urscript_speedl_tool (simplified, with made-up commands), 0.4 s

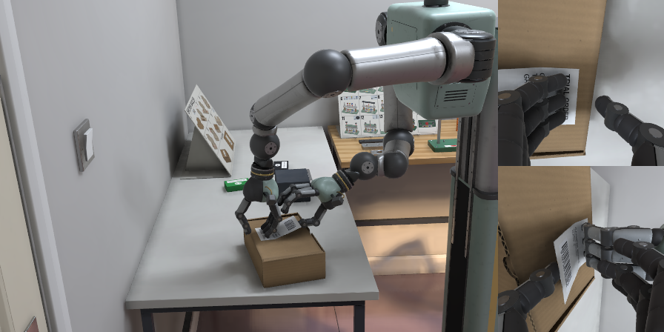R 80 683 1452, -85 50 -18, -49 -87 -10, 36, tips 0 -28 144, 23 42 146, 0 25 146, -23 42 147. L -17 702 1430, -13 99 -3, -97 -14 -20, 31, tips 0 25 145, 23 -23 146, 0 -24 146, -23 -24 146. Base. Camera 1598, -2 34 94, 100 6 0

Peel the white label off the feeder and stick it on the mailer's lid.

right: speedl(in_tool([-0.001, 0.000, -0.049, 0.00, 0.00, 0.00]), a=5)
right: rq_move(139)
right: set_thumb([0.000, -0.011, -0.001])
right: set_index([0.000, -0.005, 0.000])
right: set_middle([0.000, 0.003, 0.000])
right: set_ring([0.000, -0.009, 0.000])
left: speedl(in_tool([-0.001, -0.001, -0.001, 0.00, 0.00, 0.00]), a=5)
left: rq_move(179)
left: set_thumb([0.000, 0.000, 0.000])
left: set_index([0.000, 0.000, 0.000])
left: set_middle([0.000, 0.000, 0.000])
left: set_ring([0.000, -0.002, 0.001])
set_base([0.000, 0.000, 0.000])
